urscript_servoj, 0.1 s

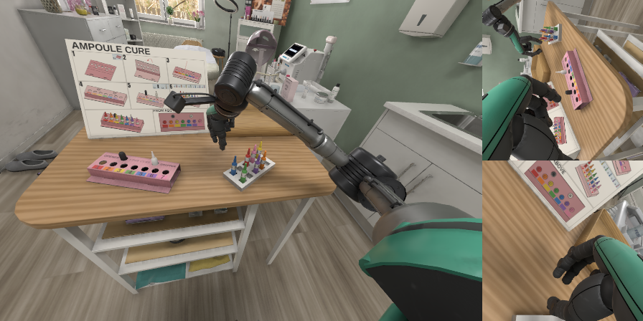R joints 74 48 -44 119 44 -105 48, 543 -211 928, -1 -16 -99, 100 -9 0, 24, tips 15 27 124, 24 66 125, 6 66 126, -10 40 66, -22 39 60. L joints 123 80 -93 95 136 -73 -108, 539 314 1008, 59 -21 -78, 32 95 -1, 61, tips 15 5 124, 15 -99 126, 6 -44 74, -10 -40 66, -21 -39 60. Torso joints 152. Base. Head -30 28. Camera 188 -45 1198, 63 -44 -65, -48 -87 12
servoj([1.2900, 0.8411, -0.7684, 2.0782, 0.7594, -1.8352, 0.8414]) # right
rq_move(192) # right
set_thumb([0.015, 0.027, 0.124]) # right
set_index([0.024, 0.066, 0.125]) # right
set_middle([0.006, 0.066, 0.126]) # right
set_ring([-0.010, 0.040, 0.066]) # right
set_little([-0.022, 0.039, 0.060]) # right
servoj([2.1457, 1.4016, -1.6243, 1.6576, 2.3769, -1.2775, -1.8772]) # left
rq_move(93) # left
set_thumb([0.015, 0.005, 0.124]) # left
set_index([0.015, -0.099, 0.126]) # left
set_middle([0.006, -0.044, 0.074]) # left
set_ring([-0.010, -0.040, 0.066]) # left
set_little([-0.021, -0.039, 0.060]) # left
set_torso([0.152])
set_base([0.000, 0.000, 0.0000])
set_head([-0.5197, 0.4899])

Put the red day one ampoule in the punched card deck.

servoj([1.2778, 0.9840, -0.7486, 2.1097, 0.8336, -1.8289, 0.7074]) # right
rq_move(191) # right
set_thumb([0.015, 0.028, 0.125]) # right
servoj([2.1443, 1.4014, -1.6255, 1.6576, 2.3761, -1.2764, -1.8779]) # left
rq_move(92) # left
set_thumb([0.015, 0.006, 0.124]) # left
set_index([0.015, -0.099, 0.125]) # left
